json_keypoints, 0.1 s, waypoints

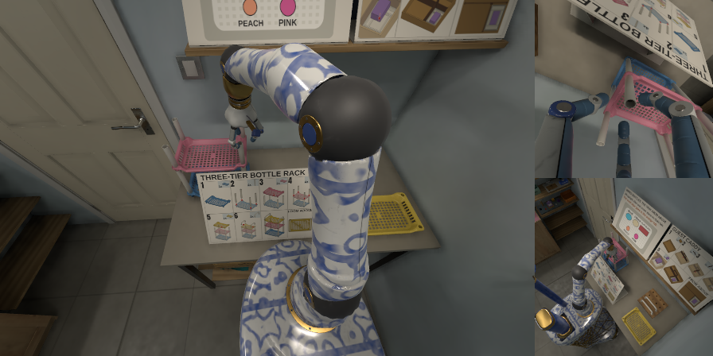R 525 145 340, 16 4 -99, 13 99 6, 48, tips 0 -33 146, 28 16 147, -28 16 146. Base. Camera 14 140 788, 59 -9 -80, -15 -99 0
{"arm": {"points": [505.8, 140.2, 458.2, 520.6, 110.9, 337.8, 529.2, 178.6, 341.8], "thumb": [0.0, -32.5, 146.4], "index": [27.8, 16.2, 146.7], "middle": [-27.6, 15.8, 146.4]}, "base": [0.0, 0.0, 0.000]}

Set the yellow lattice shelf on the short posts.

{"arm": {"points": [494.7, 111.3, 488.3, 512.9, 71.5, 370.8, 522.7, 144.0, 370.5], "thumb": [0.0, -35.5, 146.3], "index": [29.7, 17.3, 146.6], "middle": [-30.4, 17.2, 146.3]}, "base": [-0.2, 0.2, 0.000]}
